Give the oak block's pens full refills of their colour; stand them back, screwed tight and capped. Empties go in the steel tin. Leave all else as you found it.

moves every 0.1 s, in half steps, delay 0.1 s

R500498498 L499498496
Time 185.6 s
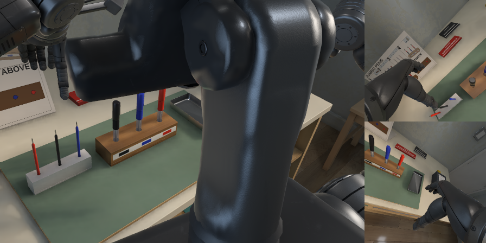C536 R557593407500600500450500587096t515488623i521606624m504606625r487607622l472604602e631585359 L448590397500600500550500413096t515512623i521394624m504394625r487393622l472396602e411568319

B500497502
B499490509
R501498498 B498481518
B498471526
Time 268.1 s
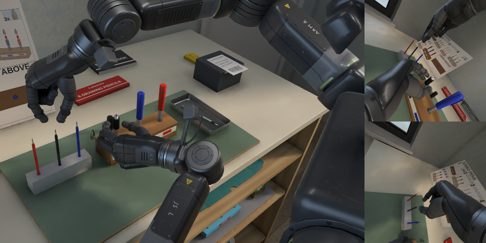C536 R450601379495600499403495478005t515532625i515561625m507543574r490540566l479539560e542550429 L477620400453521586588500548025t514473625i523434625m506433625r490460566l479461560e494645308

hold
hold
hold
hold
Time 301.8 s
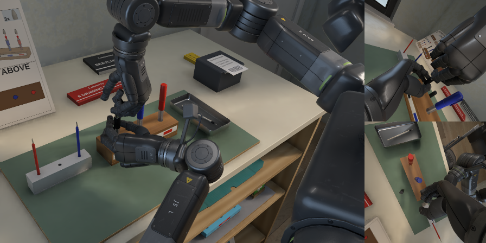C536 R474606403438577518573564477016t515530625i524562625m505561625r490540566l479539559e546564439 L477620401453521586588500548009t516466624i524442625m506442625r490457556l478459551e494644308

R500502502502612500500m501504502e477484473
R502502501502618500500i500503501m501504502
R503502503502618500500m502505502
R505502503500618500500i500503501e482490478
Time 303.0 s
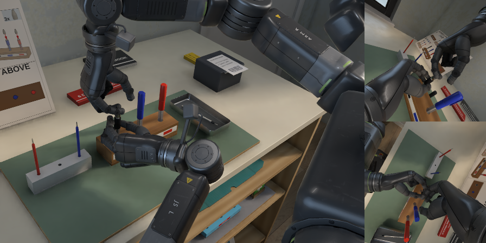C536 R480606404557577529432564464019t515530625i524563625m506564625r490540566l479539559e539558430 L478620401453521586588500548009t515466624i524442625m506442625r490457556l478459551e494644308

R505504497501616498500
R503504497502616500500
R501504498502618500500e526490522
R503504497501620498500
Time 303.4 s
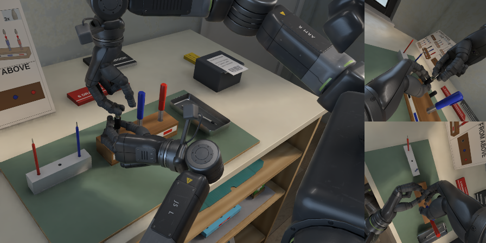C536 R481606402561577479427564523018t515530625i524563625m506564625r490540566l479539559e543557433 L478620401454521586588500548009t515466624i524442625m506442625r490457556l478459551e494644308

R501502496501618498500
R501502496501618498500i498503501m502504502
R499504496500616498500
R500504498500618498500i498503501
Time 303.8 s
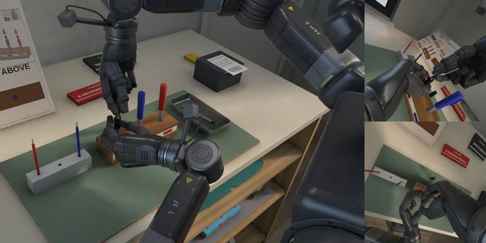C536 R479606400527577442467564569018t515530625i524563625m506564625r490540566l479539559e548554437 L478620401454521586588500547009t515466624i524442625m506442625r490457556l478459551e494644309

R500504498500618498500m502504501e525478508
R500502498501618498500
R500502498501616498500e514460488
R498502499500610498500
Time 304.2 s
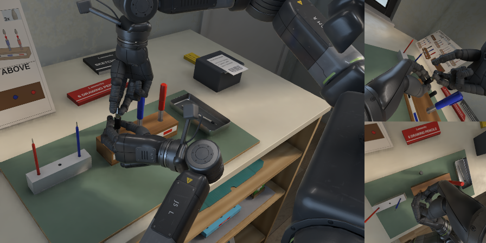C536 R477606399477576440527565571018t515530625i524563626m506563625r490540566l479539559e554550439 L478620401453521586588500548009t515466624i524442625m506442625r490457556l478459551e494644308

R500502500500574498500i498504501
R502504500500532498500
Ri498504500
hold
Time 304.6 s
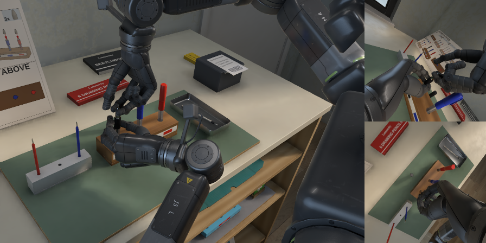C536 R475606400454576454554565554018t515530625i524563626m506563625r490540566l479539559e555545437 L478620401453521586588500548009t515466624i524442625m506442625r490457556l478459551e494644308

hold
R501492498m502505502
R501482498
R501478498i497503501e502484491
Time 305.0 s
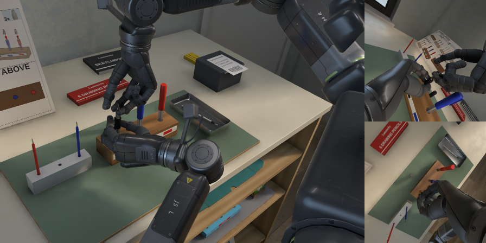C536 R475606400455576454554565554020t515530625i524565625m506565626r490540566l479539559e555545437 L478620401454521586588500547009t515466624i524442625m506442625r490457556l478459551e494644308

R504478499500494500500m501501501e502486493
R504482499500456500500i497499500m501499500 Lt501481494i499506499
R504488501500416500500i498497500m501497500
R504496501500392500500i499497499m501497499
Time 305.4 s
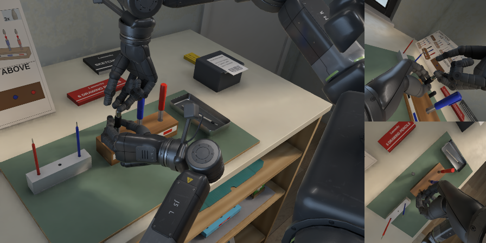C536 R476603399464576446542565563023t515530625i523568626m507567627r490540566l479539559e555544437 L478620401453520586588500548009t516466624i524442625m506442625r490457556l478459551e494644309

R504498499502386500500i499497499m501497499e478532501
R503500497502386500500i499498499m500498498
R505500497500386500500m499498499e472520488
R506498499500384500500m499499499
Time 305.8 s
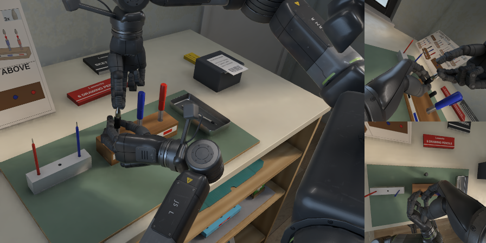C536 R478603400513576437485565575019t515530625i522564625m507564626r490540566l479539559e551551438 L478620401453521586588500548009t516466624i524442626m506442625r490457556l478459551e494644308

R504498499500384500500i501498500
R504500499500386500500e468518479
R502500500500386500500
R502498500500386500500 Lt501481493i499507497
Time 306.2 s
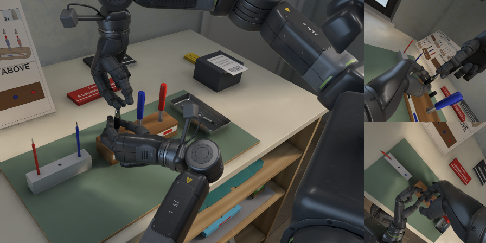C536 R481603401555576466435565540018t515530625i523562625m507563625r490540566l479539559e545554434 L477620401453521586588500548009t516466624i524442626m506442625r490457556l478459551e494644309

R502500500500386500500i501500500e474512478
R502500501499384502500
R500498502499386502500i501501500
R500498500500386500500i500501500e484506485
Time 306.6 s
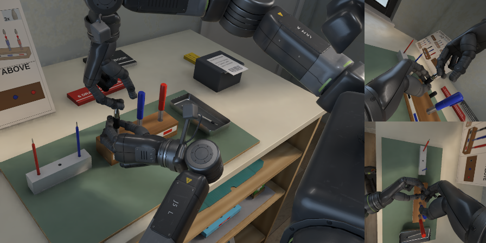C536 R481603404562577516426564480018t515530625i524562625m507563625r490540566l479539559e540557430 L477620401453521586588500548009t516465624i525441625m506442625r490457556l478459551e494644309

R498498500500386500500
R498498500500386500500
R500500500500386500500e501506504
R498500500500386500500
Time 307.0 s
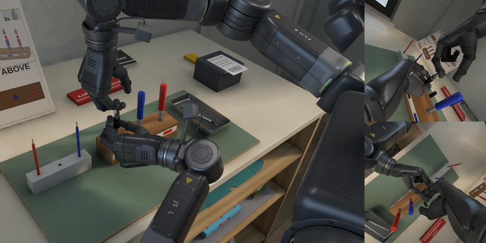C536 R479603406532577556463564433018t515530625i524563625m507563625r490540566l479539559e539559429 L477620401453521586588500548009t516465624i525441625m506442625r490457556l478459551e494644308

R498498499498386500500
R500498498498384500500e511510518
R500498498500384500500m500501501
R499500496500386500500e518508522
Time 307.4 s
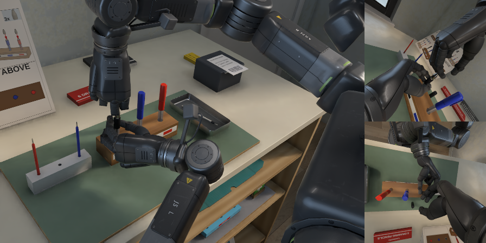C536 R476603406481577561522564426018t515530625i524563625m506562625r490540566l479539559e540560432 L478620401453521586588500548009t516465624i525442625m506442625r490457556l478459551e494644308

R499502496500386498500
R499506496500384500500m500502501
R501514496500390500500m500503501e521518526
R501518498500428500500e515512517
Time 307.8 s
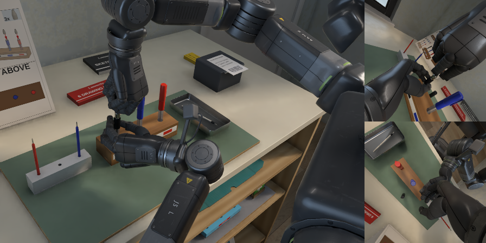C536 R474605403440577523571564471017t515530625i524563625m506561625r490540566l479539559e545564438 L477620401453521586588500548009t516465624i525442625m506442625r490457556l478459551e494644308

R502518500502478500500m500504501e503508505
R500510500502540500500m500504501
R500506500501586498500
R500504500500610498500i500503501m501506502
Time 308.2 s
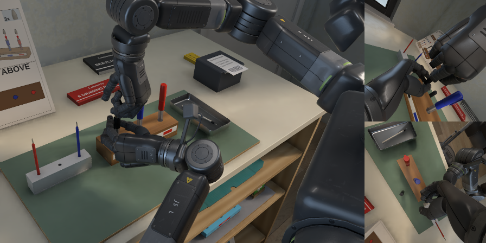C536 R475607404442577527569564467016t515530625i524561625m506561624r490540566l479539559e546564439 L478620401453521586588500548009t516465624i525442625m506441625r490457556l478459551e494644308

R502502501500618500500e477490475
R503502503502618500500i500504501m501506502
R505502503502618500500m501506502e482490478
R505504503502618500500i500504501m501506502
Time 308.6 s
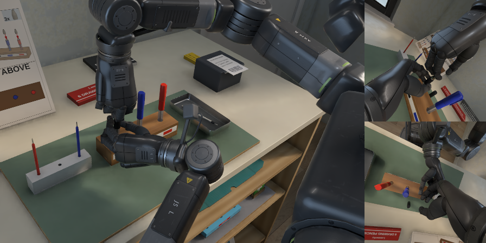C536 R476607405479577560526563427017t515530625i524562625m506562625r490540566l479539559e541562433 L478620401454521586588500548009t516466624i525442625m506442625r490457556l478459551e494644308

R505504503502618500500e490490484
R504504501502618500500
R506504500502618500500m502506503
R506504499502618500500
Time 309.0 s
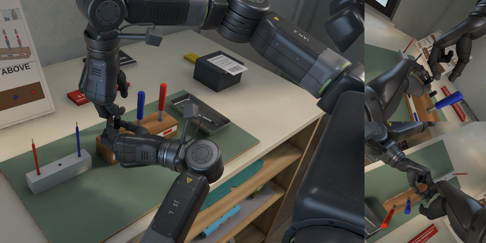C536 R479606406530577556465564431018t515530625i524563626m506564625r490540566l479539559e539560430 L478620401454521586588500548009t516466624i525442625m506442625r490457556l478459551e494644308

R506504499502618500500e505498505
R506504499502618500500
R506504499502616500500e516492515
R503506497501618498500i499502500m501504502
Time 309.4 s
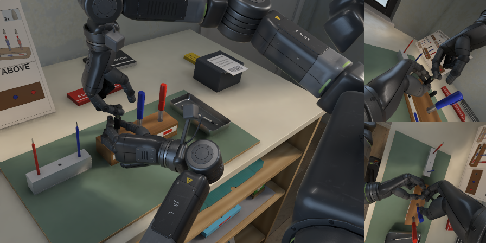C536 R481606404561577517426564477019t515530625i524564626m506564626r490540566l479539559e539560431 L478620401454521586588500547009t516466624i525442625m506442625r490457556l478459551e494644308

R503504497501618498500e521488517
R503504497501616498500 Li498508497
R503504495501616498500
R501504496501618498500i498502500m501504501e528490522
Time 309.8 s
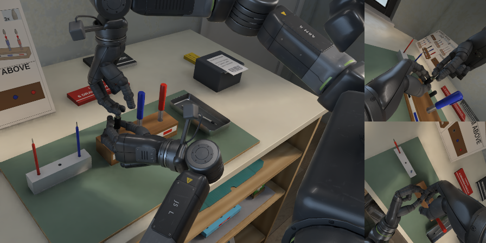C536 R480606401552577463437564543019t515530625i524563625m506564626r490540566l479539559e545557436 L478620401454521586588500547009t516466624i524442625m506442625r490457556l478459551e494644308

R501504496501620498500
R500504498501618498500e529482517
R500504498500618498500i498503501
R500504498500618498500m501504502e522476507
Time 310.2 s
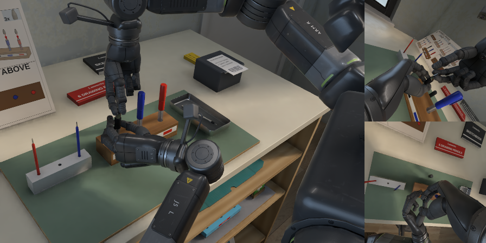C536 R479607399515576437481565574018t515530625i524563625m506564625r490540566l479539559e550555438 L478620401454521586588500547009t515466624i524442625m506442625r490457556l478459551e494644308

R500502498501618498500
R498504500501618498500m502504502
R498504500500610498500e506474490
R500502500500572498500
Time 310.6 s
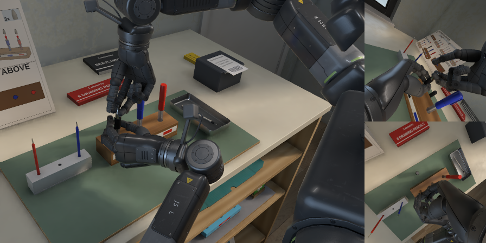C536 R476607400466576445540565565018t515530625i524562625m506563625r490540566l479539559e554550439 L478620401454521586588500548009t515466624i524442625m506442625r490457556l478459551e494644308

R501502498500532498500i498504501
Rm502504501
R502504500i498504501
Rm502504501
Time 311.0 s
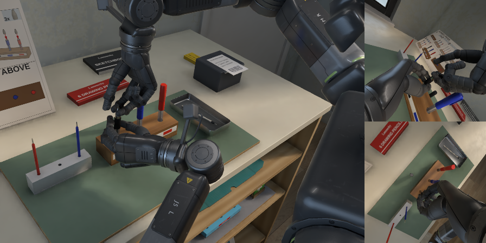C536 R475607400455576454554565554018t515530625i524563625m506563625r490540566l479539559e555547438 L478620401454521586588500548009t515466624i524442625m506442625r490457556l478459551e494644308

R502502500
R501494498i498505501
R501482498
R502478500
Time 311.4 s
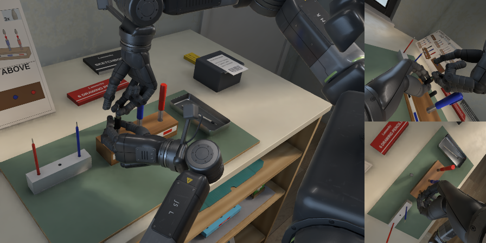C536 R475606400455576454554565554020t515530625i524564626m506565626r490540566l479539559e555547438 L478620401454521586588500547009t515466624i524442625m506442625r490457556l478459551e494644308

R502476500500498500500 Lt503481493
R504482501500462500500i498500500m501499500
R504488499502420500500i498498499m501498499e493516504
R504498501502394500500i499497499m500497499e486524503
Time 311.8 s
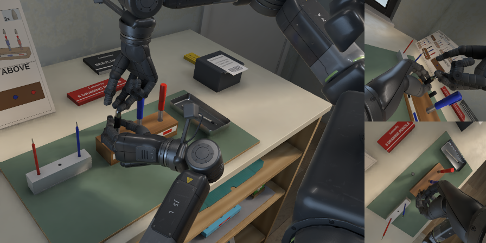C536 R476603400464576446543565563022t515530625i523567626m507567627r490540566l479539559e555546438 L478620401453521586588500548009t516466624i524442625m506442625r490457556l478459551e494644308

R501500498500386500500m500498499
R503498497498384500500i500498500
R505498497500384500500m499498500e473524490
R505498497500386500500m499499500
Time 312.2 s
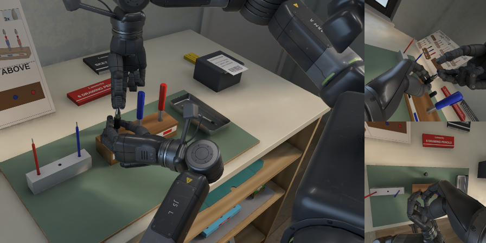C536 R478603400512576436486565575020t515530625i522565626m507564626r490540566l479539559e551552439 L477620401453521586588500548009t517466624i524442625m506442624r490457556l478459551e494644308

R506500499500386500500i500498499
R504500499500384500500e467516477
R502500501500384502500i501499499
R502498500500386502500i501499500
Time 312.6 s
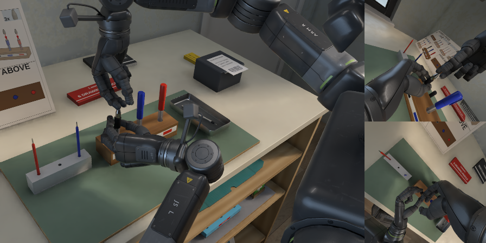C536 R481603401554576465436565541018t515530625i523563625m506563626r490540566l479539559e545556435 L478620401453521586588500548009t517466624i524442625m506442624r490457556l478459551e494644308

R502500500500386500500e473508476 Lt501481493m499506497
R500498502500386500500
R500498502500386500500
R500500502500386500500i500501500
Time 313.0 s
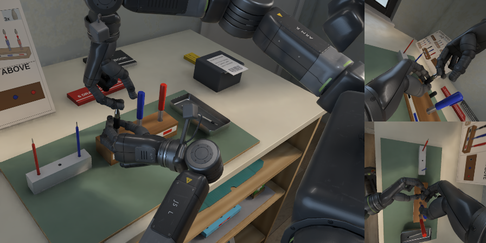C536 R481603404563576514426565482018t515530625i524562625m506563626r490540566l479539559e540558431 L477620401453521586588500548009t516465624i524442625m506442624r490457556l478459551e494644308

R500500500500384500500e492504492
R500498500498386500500
R498498500498386500500
R498498500500386500500e504506507
